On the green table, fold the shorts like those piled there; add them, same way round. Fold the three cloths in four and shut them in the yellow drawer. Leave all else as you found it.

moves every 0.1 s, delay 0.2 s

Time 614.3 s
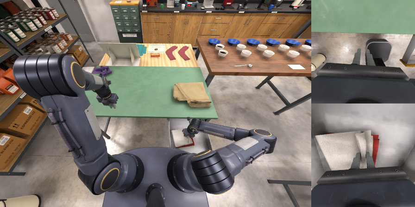C555 R567725319500600500598500519018e627630283 L425655346500600500600500492014e443541293 E500555

R509500501e503499493
R509499501e503497494
R508499501e502497496
R508499501
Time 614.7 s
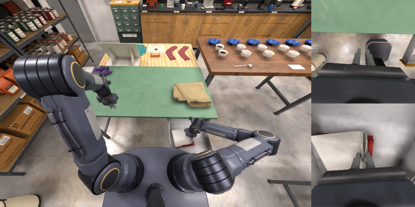C555 R571725320500600500598500519018e628629282 L425655346500600500600500492014e443541293 E500555

hold
hold
hold
hold
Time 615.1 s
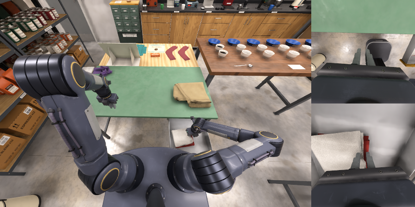C555 R574725321500600500598500519018e628628280 L425655346500600500600500492014e443541293 E500555

R504499500
R508498500
R509498501
R508495501
R503484501
R497473501e503483498
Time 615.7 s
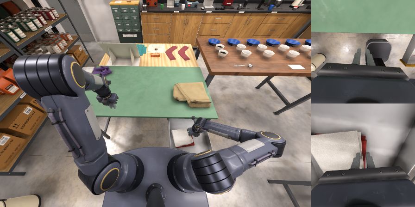C555 R576724321500600500598500519018e629626279 L425655346500600500600500492014e443541293 E500555

R494468501e502480500
R493467501500500500503e501478502
R486463502e498478507 Le500501499
R479459503500499501507e495476512
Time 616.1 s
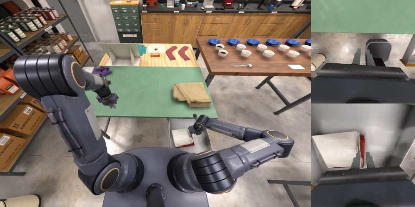C555 R576715322500600500598500519018e630619279 L425655347500600500600500492014e443541293 E500555

R475458503e494478514
R474458503500500500510e491479517
R475459503e489478518
R477461502e489478516
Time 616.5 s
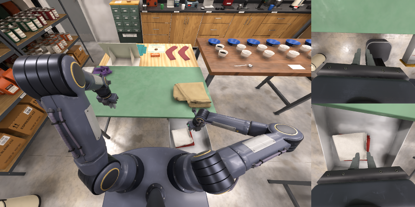C555 R568697323500600500598500520025e628609283 L425654347500600500600500492014e443541293 E500555

R485476501e493488510
hold
hold
R500500499
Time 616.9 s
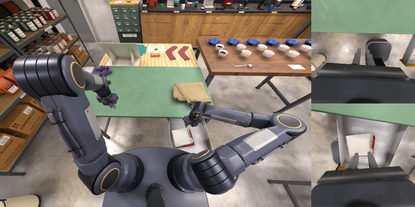C555 R559682325500600500598500520028e625600289 L425654346500600500600500492014e444541293 E500555

hold
R499500501501500500500
R497500505502501500500
R494501511505503500500e496495508
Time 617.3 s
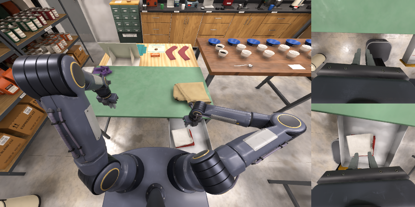C555 R559682325500600500598500520028e625600289 L425654346500600500600500492014e443541293 E500555

R491502517508504500500e491490513
R488501523510505501500e488489516
R483500528512505502500e486488519
R479499533514505504500e482484521
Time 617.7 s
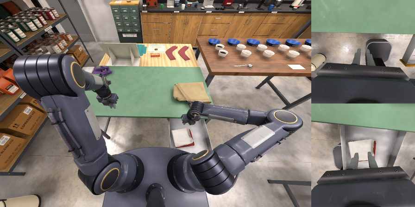C555 R555683332499599511599499514028e621597294 L425655346500600500600500492014e443541293 E500555

R473498536515505506500e479483523
R468494536516504508500e476480523
R463491535516502510500e472478523
R457488533515500512500e468477523
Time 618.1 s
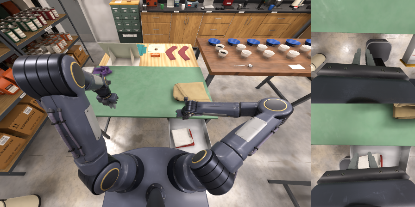C555 R544682348493594532600505507028e612590304 L425654346500600500600500492014e443541293 E500555

R452486526512497514500e466475520
R449484519510494516500e464473516
R446482511507491516500e461472513
R447483501502489515500e459471510
